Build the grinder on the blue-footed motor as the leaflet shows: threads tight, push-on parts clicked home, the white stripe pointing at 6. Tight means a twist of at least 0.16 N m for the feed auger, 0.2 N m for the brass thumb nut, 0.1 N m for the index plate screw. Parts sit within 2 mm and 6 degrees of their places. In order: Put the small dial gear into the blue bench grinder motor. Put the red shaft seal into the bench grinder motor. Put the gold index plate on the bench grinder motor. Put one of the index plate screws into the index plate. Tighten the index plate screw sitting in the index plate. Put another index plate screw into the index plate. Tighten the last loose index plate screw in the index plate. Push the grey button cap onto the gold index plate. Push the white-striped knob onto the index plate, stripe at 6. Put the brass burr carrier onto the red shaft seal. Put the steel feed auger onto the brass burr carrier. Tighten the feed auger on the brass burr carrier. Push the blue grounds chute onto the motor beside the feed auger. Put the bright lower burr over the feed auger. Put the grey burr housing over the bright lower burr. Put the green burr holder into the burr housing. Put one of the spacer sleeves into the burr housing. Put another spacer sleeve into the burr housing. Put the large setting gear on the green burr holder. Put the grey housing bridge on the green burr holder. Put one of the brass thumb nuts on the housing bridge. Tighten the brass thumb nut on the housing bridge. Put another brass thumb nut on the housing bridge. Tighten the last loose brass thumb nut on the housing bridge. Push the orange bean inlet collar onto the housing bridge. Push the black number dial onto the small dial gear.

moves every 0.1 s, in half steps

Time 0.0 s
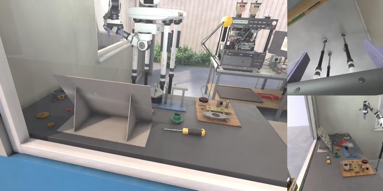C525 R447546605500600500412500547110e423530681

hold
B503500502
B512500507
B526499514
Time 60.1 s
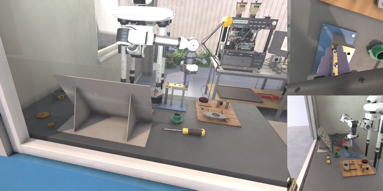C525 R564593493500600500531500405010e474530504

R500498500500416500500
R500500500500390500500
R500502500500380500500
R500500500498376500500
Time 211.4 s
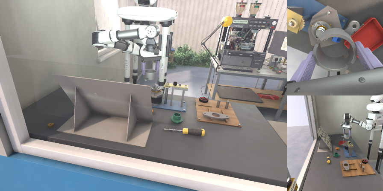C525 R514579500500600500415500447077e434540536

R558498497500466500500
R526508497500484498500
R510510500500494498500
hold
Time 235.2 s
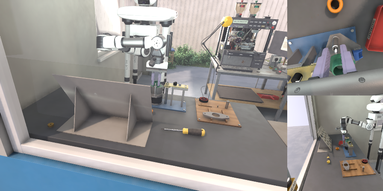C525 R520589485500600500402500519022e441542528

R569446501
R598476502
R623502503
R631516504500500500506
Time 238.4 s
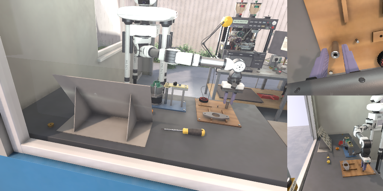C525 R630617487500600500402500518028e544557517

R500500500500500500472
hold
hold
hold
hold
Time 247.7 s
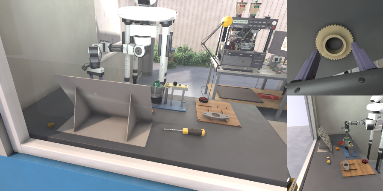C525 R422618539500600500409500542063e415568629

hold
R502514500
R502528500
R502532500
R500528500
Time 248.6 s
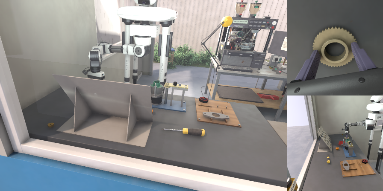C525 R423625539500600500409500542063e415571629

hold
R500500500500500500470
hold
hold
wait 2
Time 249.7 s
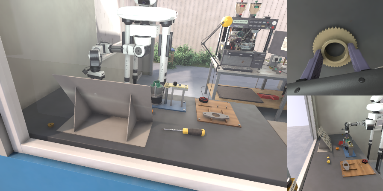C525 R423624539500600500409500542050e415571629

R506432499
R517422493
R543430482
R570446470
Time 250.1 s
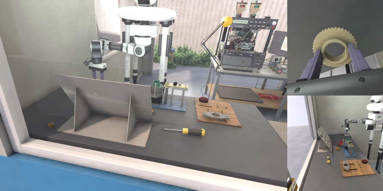C525 R428609536500600500409500542050e414563626

R596460461
R611464454500502500500
R619466453
R619466453
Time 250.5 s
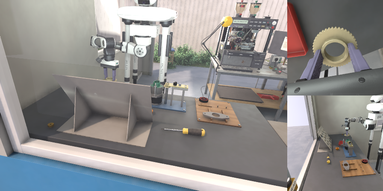C525 R448602529499600500409499542050e410555610

R619466451500502498500
R621466451
R621464451
R621464451
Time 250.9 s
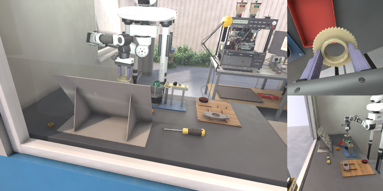C525 R475594518499600500410499543050e410546584

R621466451500502498500
R621466451
R619466453
R617466453
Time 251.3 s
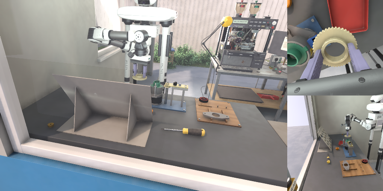C525 R500587508499600501410499544050e421536558

R613466454
R606470458500502498500
R585480466
R563492476e547502446
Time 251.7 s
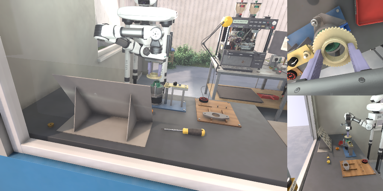C525 R519582500500600501411500545050e436530539

R534512485e523528461
R513528493e506536477
R502528498e498526490
R500516500
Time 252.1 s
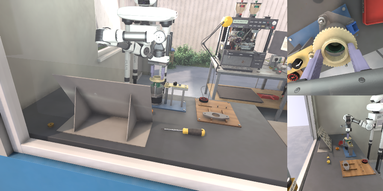C525 R522586499500600500411500545050e439535533

hold
hold
hold
R500502500
R500506500
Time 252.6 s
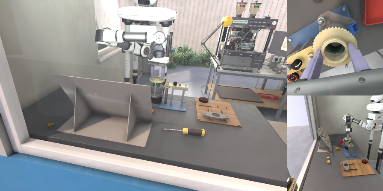C525 R522587499500600500411500545050e439536533

R500512500
R500512500
R500512500
R500512500
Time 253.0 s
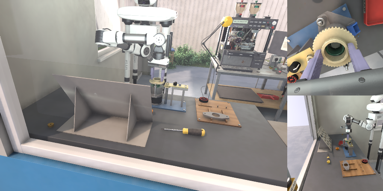C525 R522590499500600500411500545050e438537533

R500512500
R500512500
R500512500
R500512500
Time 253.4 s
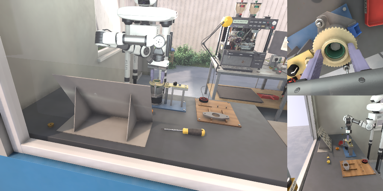C525 R522592499500600500411500545050e438538533

R500512500
R500512500
R500512500
R500510500
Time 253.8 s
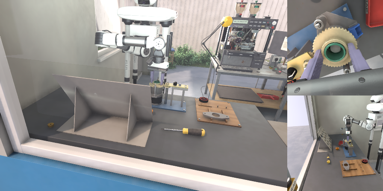C525 R522595499500600500411500545050e438539532

R500506500
hold
R500502500
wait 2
R500502500500502500510
R500500500500502500507
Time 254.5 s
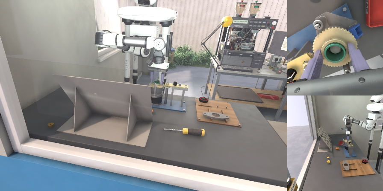C525 R522595499500600500411500545050e438539532

R500500500500500500500
hold
hold
hold
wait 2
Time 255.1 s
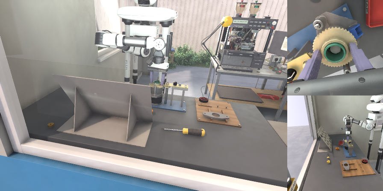C525 R522595499500600500411500545057e438539532

R502480500
R506458499500502500500
R519438492500508500500
R537436483500518500500
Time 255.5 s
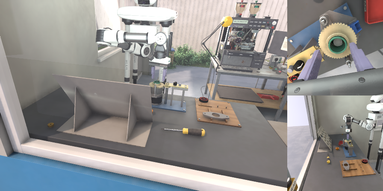C525 R525586498500600500413500549057e440536532

R567454465500532500500
R591480452500542500500
R608502445500550500500e601506432
R615514442500554500511e609518432
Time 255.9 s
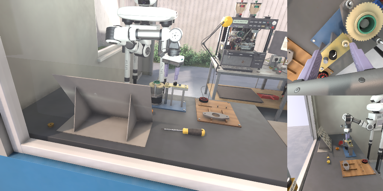C525 R543582488500600501431499573057e456531522

R619520441500556500500e617514441
R619520441498556500500
R619520441498556500500
R619520439498556498500
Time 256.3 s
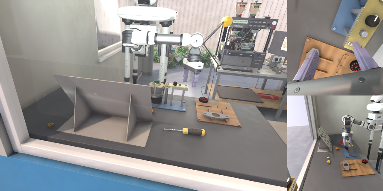C525 R568586476499600501465499594068e481533512

R619522439498556498500
R617526439498556498500
R611542442498554500500
R602562446498548500500
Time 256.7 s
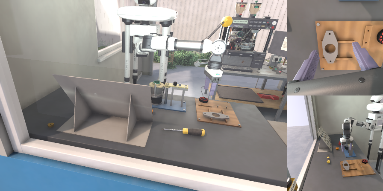C525 R591592464499600501503499600068e509538509

R582588458498538500500
R559602468498528498500
R533596482498518498500
R516578489
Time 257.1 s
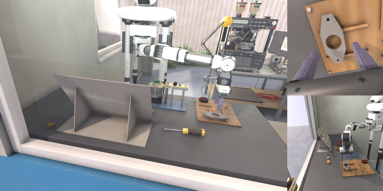C525 R602610459500600501520499598068e527550510

R505552495
R500532498
hold
hold
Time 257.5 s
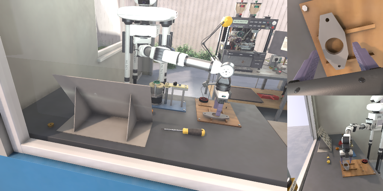C525 R602616458500600500520500598068e527554510

R500500500
R500502500500502500500
hold
R500500500
R500502500
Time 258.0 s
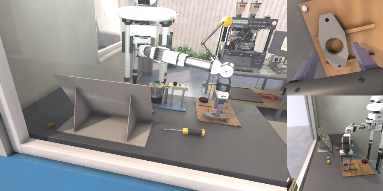C525 R602616458500600500521500598068e527554510

R500514498
R500528498
R500532498
R502528500
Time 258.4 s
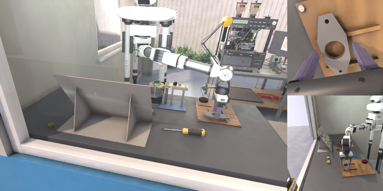C525 R602621458500600500521500598068e528556510

R502520500
R500512500
R500506500
hold
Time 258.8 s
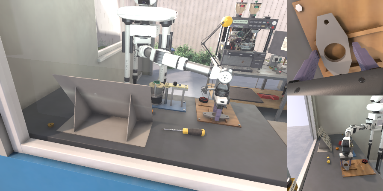C525 R602623458500600500521500598068e528557510

R500500500500500500470
hold
hold
hold
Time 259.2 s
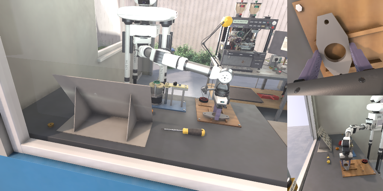C525 R602623458500600500521500598056e528557510

hold
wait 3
R500480500
R498454502
R491418506500506500500
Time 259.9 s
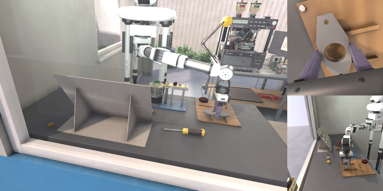C525 R602618458500600500521500598055e527555510

R478394510500512500500
R455386521500524500500
R435392533500536500500
R412410543502550500500
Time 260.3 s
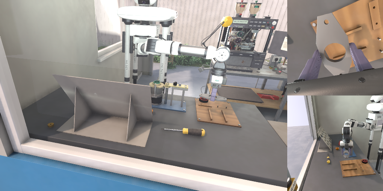C525 R594598462500600499536501593055e516542509

R398430552502558502500
R385454558502564502500e366454511
R382466563502566502500e363474516
R377472562502568500500e363492520
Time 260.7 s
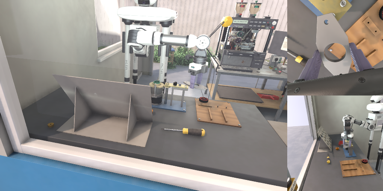C525 R569586475500600499576500565055e489532511

R379470562502568500500e369494529
R379472562502570500500e373504536
R377472562502570502500e379496549
R377474560502568500500
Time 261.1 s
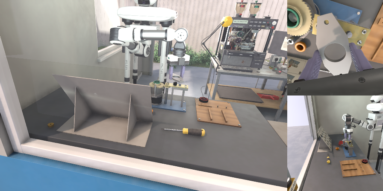C525 R547581486500600499596500528055e463531519

R381476561502566500500e391488570
R396490554502558500500e405512559
R416512542502548502500e423522547
R446534527502532502500
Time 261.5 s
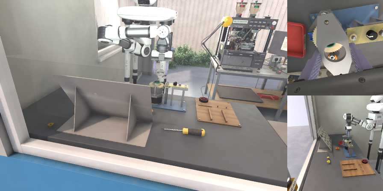C525 R525580498500600499599500484055e443532531

R470544514502518500500
R489538506
R496522501500502500500
R500510500
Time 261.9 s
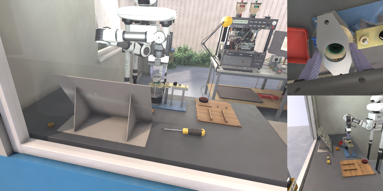C525 R522587499500600500598500479055e439535534

hold
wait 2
R500500500
R500506498500502500500
R500510498
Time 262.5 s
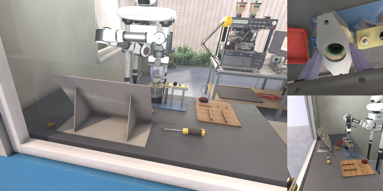C525 R522588499500600500598500479055e439535533

R500512500
R500510500
R500510500
R500512500
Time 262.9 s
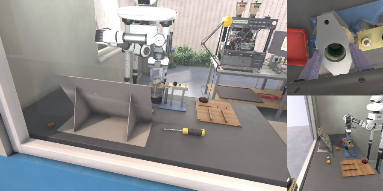C525 R522590499500600500598500479055e438536533

R500512500
R500510500
R500510500
R500510500
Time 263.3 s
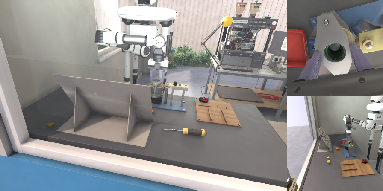C525 R522592499500600500598500479055e438537533

R500510500
R500508500
hold
hold
R500500500500500500510
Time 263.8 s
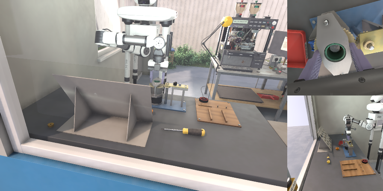C525 R522593499500600500598500479055e438537533

R500500500500500500507
hold
hold
hold
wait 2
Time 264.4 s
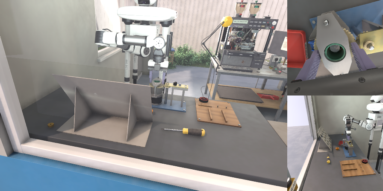C525 R522593499500600500598500479062e438537533

R498478500
R492458501500498500500
R473454507500490500500
R450466514500478500500
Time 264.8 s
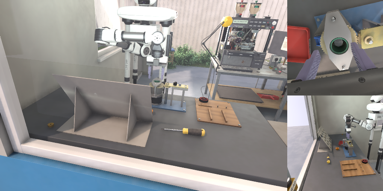C525 R519586500500600500599500483062e437535535

R417488522500466500500
R391508527500458500500e423548578
R374520532500452500500
R368522533500448502477e424534616
